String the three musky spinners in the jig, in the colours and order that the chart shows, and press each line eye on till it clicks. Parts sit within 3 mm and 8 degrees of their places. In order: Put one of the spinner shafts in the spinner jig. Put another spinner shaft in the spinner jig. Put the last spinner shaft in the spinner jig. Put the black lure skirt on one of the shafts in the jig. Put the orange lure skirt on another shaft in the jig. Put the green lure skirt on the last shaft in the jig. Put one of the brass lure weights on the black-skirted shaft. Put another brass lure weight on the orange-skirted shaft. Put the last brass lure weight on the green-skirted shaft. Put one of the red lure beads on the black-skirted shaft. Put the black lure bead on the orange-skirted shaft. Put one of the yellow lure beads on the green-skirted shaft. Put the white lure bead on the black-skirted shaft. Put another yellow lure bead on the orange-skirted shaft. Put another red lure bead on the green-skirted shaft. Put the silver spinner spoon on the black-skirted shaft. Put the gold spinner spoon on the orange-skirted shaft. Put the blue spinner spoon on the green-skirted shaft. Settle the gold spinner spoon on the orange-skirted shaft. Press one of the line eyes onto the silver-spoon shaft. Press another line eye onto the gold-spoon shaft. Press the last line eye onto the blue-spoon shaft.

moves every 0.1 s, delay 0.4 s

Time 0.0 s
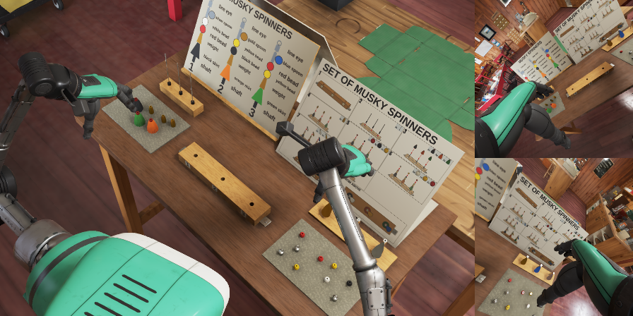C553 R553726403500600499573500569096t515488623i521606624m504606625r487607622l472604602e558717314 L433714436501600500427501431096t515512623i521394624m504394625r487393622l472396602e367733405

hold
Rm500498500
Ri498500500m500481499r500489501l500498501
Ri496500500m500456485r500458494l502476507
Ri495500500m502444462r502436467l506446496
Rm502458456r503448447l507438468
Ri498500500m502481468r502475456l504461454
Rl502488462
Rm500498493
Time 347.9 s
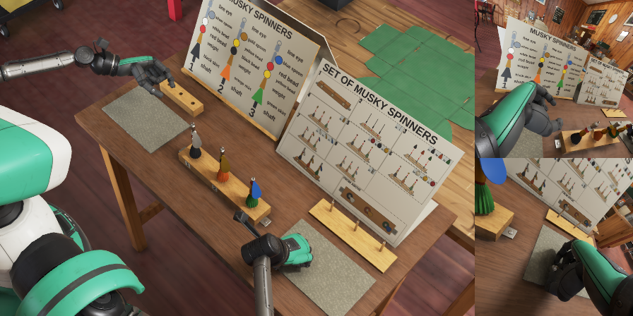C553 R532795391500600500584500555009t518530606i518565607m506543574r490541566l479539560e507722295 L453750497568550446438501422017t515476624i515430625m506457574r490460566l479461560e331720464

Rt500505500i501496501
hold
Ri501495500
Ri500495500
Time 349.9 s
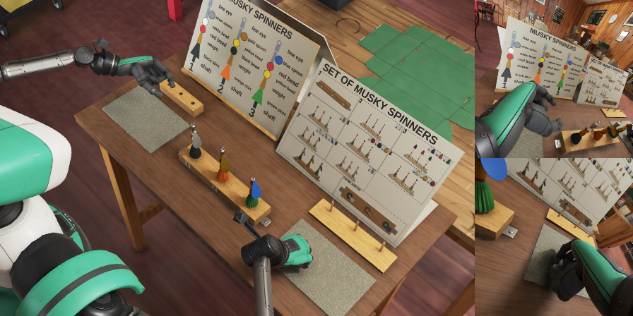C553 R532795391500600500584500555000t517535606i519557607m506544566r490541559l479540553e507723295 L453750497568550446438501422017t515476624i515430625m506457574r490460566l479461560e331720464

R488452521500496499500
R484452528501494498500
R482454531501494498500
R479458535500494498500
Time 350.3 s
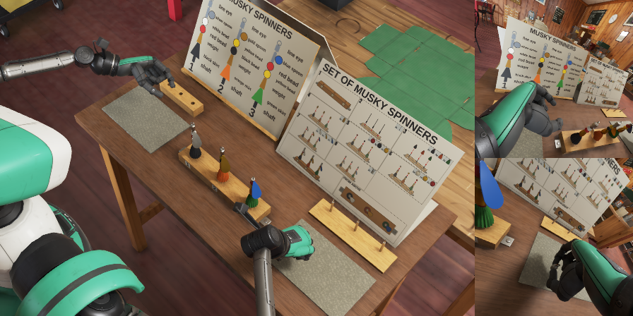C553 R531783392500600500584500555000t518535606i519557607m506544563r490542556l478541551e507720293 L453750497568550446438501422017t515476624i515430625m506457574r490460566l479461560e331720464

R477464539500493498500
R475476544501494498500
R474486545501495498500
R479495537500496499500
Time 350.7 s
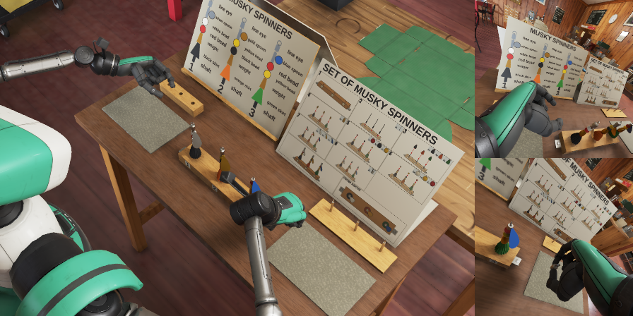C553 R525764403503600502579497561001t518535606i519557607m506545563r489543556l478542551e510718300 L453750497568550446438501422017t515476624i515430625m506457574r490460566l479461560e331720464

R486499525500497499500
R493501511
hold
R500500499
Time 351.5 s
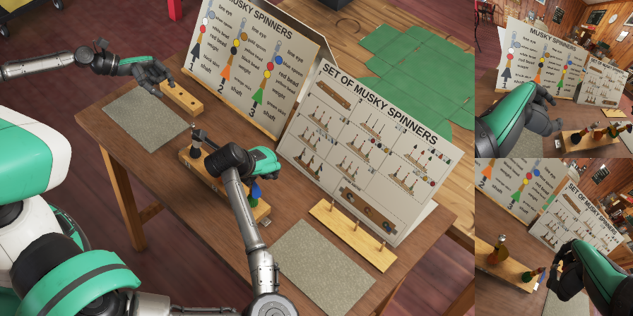C553 R513755425506600502572494569001t518535606i519557607m506545563r489543556l478542551e513720325 L453750497568550446438501422017t515476624i515430625m506457574r490460566l479461560e331720464

R496502503501500501500
R496502503501500501500
R497503502
R498504501
R499505500
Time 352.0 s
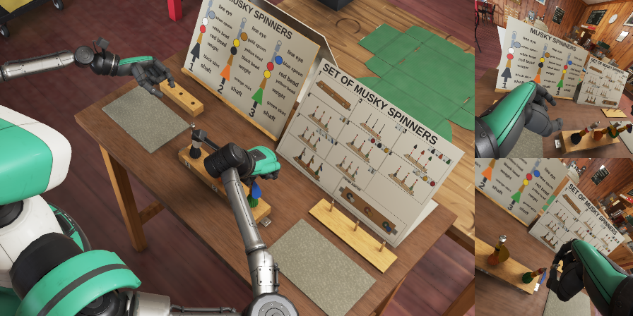C553 R513756426506600503572493569001t518535606i519557607m506545563r489543556l478542551e513720325 L453750497568550446438501422017t515476624i515430625m506457574r490460566l479461560e331720464

R500506500
R500506500
R500505500
hold
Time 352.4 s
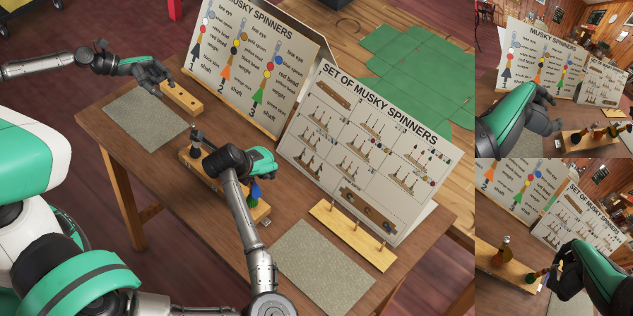C553 R511757427505600504572494569001t518535606i519557607m506545563r489543556l478542551e513721325 L453750497568550446438501422017t515476624i515430625m506457574r490460566l479461560e331720464

hold
hold
R500501500t501509496i501490495m500500501r500500501l500500501
R500503500t503515492i503485491
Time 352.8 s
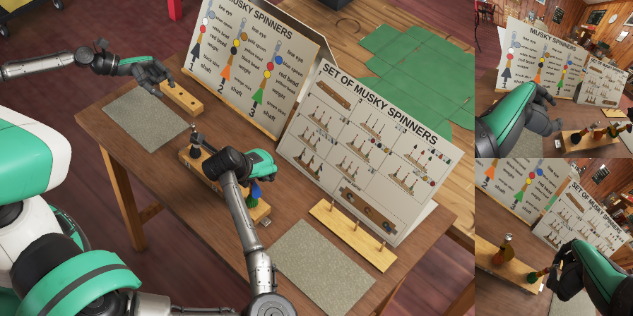C553 R511759427505600504572494569001t518535606i519557607m506545563r489543556l478542551e512722325 L453750497568550446438501422017t515476624i515430625m506457574r490460566l479461560e331720464

R500506500t503517490i504483489
R500506499t502517491r500501499l501500500
R500508499i504483489m500501499l501500499
R500509499500500501500
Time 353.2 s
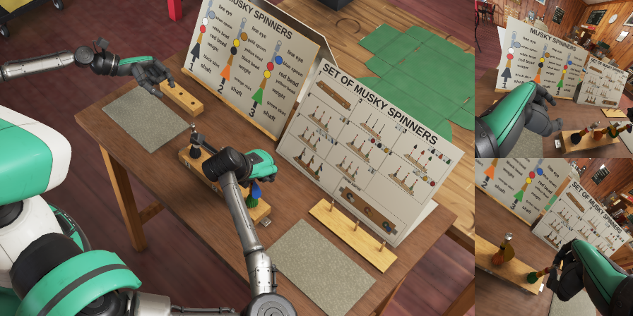C553 R511760427505600504572493569000t518535606i518557607m506545563r490542556l478542551e512722325 L453750497568550446438501422017t515476624i515430625m506457574r490460566l479461560e331720464

R500510500t502516493
hold
R500509499
hold
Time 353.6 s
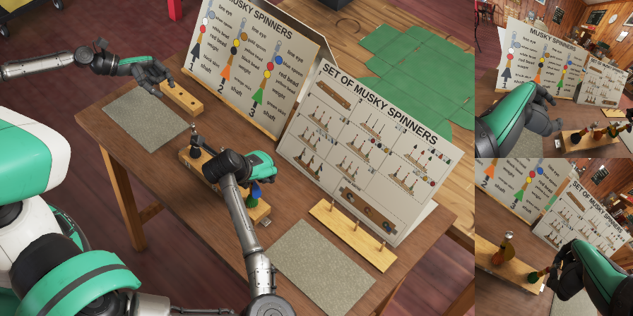C553 R511761427505600505572493569000t518537604i519556606m506545563r490543556l478542551e512722325 L453750497568550446438501422017t515476624i515430625m506457574r490460566l479461560e331720464

hold
hold
R501506499
R501503499
R501500499
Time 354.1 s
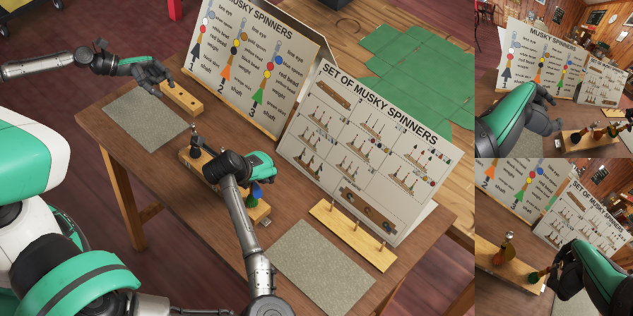C553 R511761427505600506572493569000t518537604i519556606m506545563r490543556l478542551e512723325 L453750497568550446438501422017t515476624i515430625m506457574r490460566l479461560e331720464

R500499499t502512495i503487493
R500499499t501504498i501495498
Rt500500499i500500499
Rt500499499i500501499
Rt500499499i500502499
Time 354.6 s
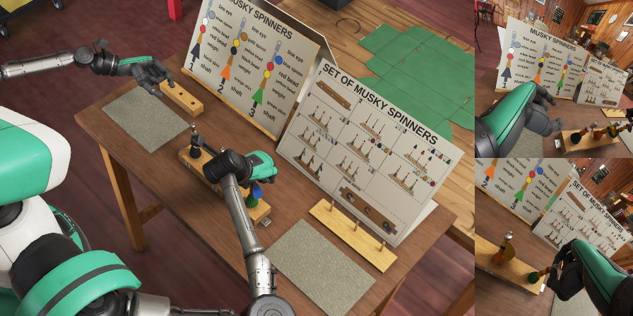C553 R511761427505600505572493569000t518537605i519556606m506545563r490543556l478542551e512722325 L453750497568550446438501422017t515476624i515430625m506457574r490460566l479461560e331720464

Rt500498499
Rt500495501i500505500m500499502r500499501l500499501
Rt499494503i499506501m500499505r500500503
Rt499495501m500500506r500499505l501498505
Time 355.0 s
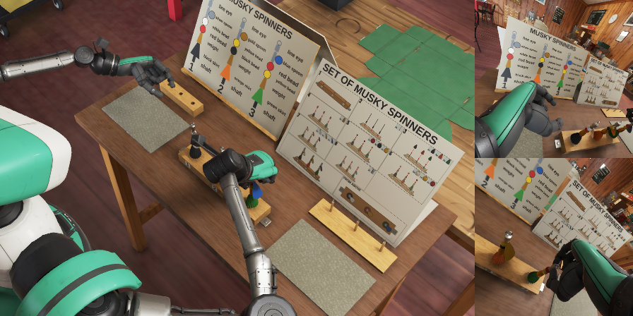C553 R511761427504600504572494569002t518535605i518558607m506545563r490543556l478542551e512722325 L453750497568550446438501422017t515476624i515430625m506457574r490460566l479461560e331720464

Rt499499501m500500506r500499503l500499503
Rt500501500m500500506r500498506l501499506
Rm500499505
Rr500499504l501499504
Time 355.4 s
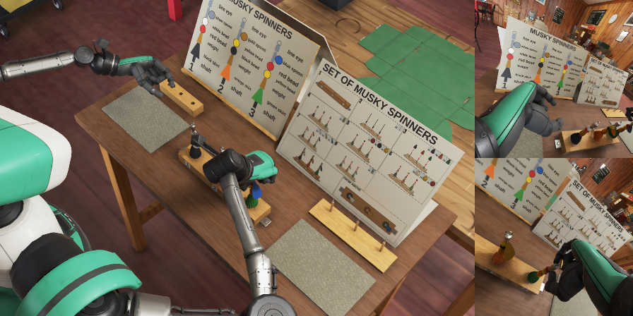C553 R511761427504600504572494569009t518529606i518563607m506544566r490543558l478541552e512722325 L453750497568550446438501422017t515476624i515430625m506457574r490460566l479461560e331720464

Rr500500502
Rm500500501
R500498500r500500501
R500492500
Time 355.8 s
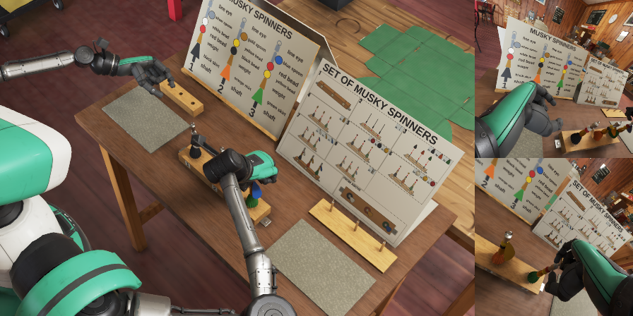C553 R511761427504600504572494569010t517529607i518565607m506544573r490541564l479539558e512722325 L453750497568550446438501422017t515476624i515430625m506457574r490460566l479461560e331720464

R500484500
R499472500
R500463499
R502464495
R506472488501500501500t500496500i500503500
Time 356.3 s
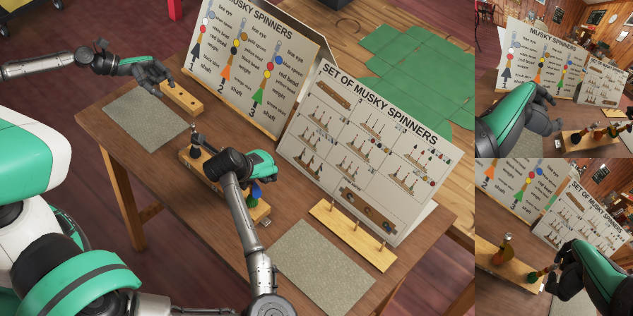C553 R511759427504600504572494569009t517530607i518565607m506544574r490540566l479539559e512722325 L453750497568550446438501422017t515476624i515430625m506457574r490460566l479461560e331720464

R512483476502500503500t499491500i499508500
R519489465503499505500t499490500i499509500
R523493456503499506500
R524493453503500506500
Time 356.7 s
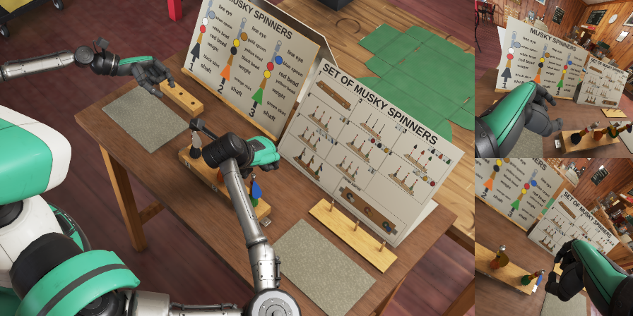C553 R512746426505600505573494569009t517530606i518565607m506544574r490540566l479539559e513717326 L453750497568550446438501422017t515476624i515430625m506457574r490460566l479461560e331720464

R524493453503500507500
R524492454503500507500
R524493455503500506500
R522494457503500505500
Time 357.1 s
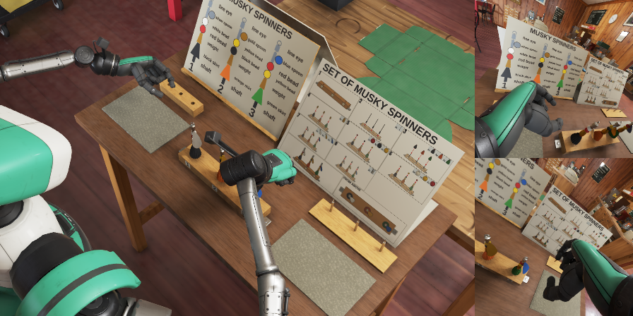C553 R519741411498600509572495569024t516520606i517574607m506544574r490540566l479539559e513714310 L453750497568550446438501422017t515476624i515430625m506457574r490460566l479461560e331720464

R517495467502499504500
R511496479502500503500
R505498490501500502500
hold
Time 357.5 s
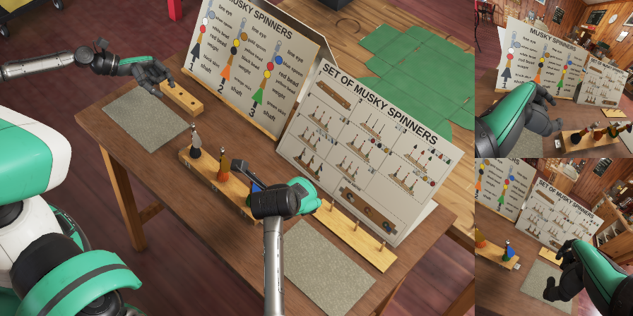C553 R528738393490599513573498569025t516519606i517574607m506544574r490540566l479539559e507708288 L453750497568550446438501422017t515476624i515430625m506457574r490460566l479461560e331720464

R500500500
hold
hold
hold
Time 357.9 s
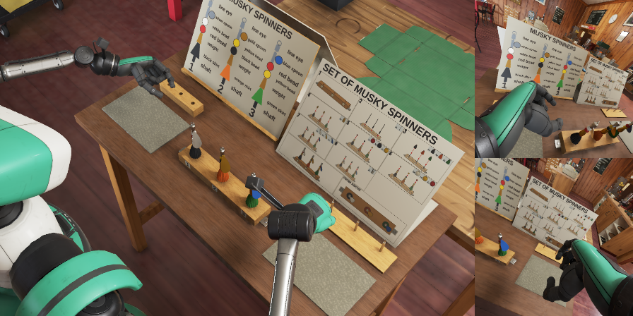C553 R532737385486598516572499569025t516519606i517574607m506544574r490540566l479539559e501703278 L453750497568550446438501422017t515476624i515430625m506457574r490460566l479461560e331720464

hold
hold
hold
hold
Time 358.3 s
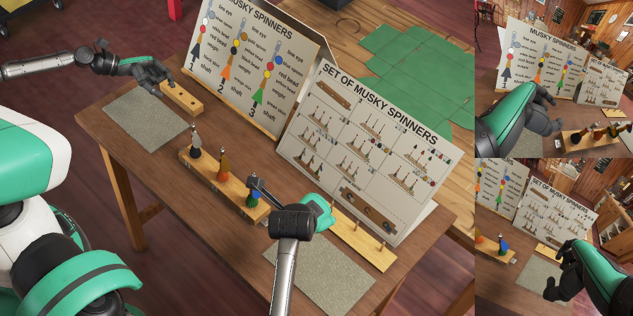C553 R532737385486598516572500569025t516519606i517574607m506544574r490540566l479539559e501703278 L453750497568550446438501422017t515476624i515430625m506457574r490460566l479461560e331720464

hold
hold
hold
hold
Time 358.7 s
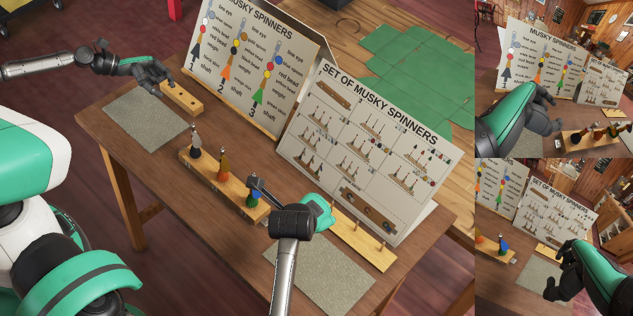C553 R532737385486598516572500569025t516519606i517574607m506544574r490540566l479539559e501703278 L453750497568550446438501422017t515476624i515430625m506457574r490460566l479461560e331720464

done
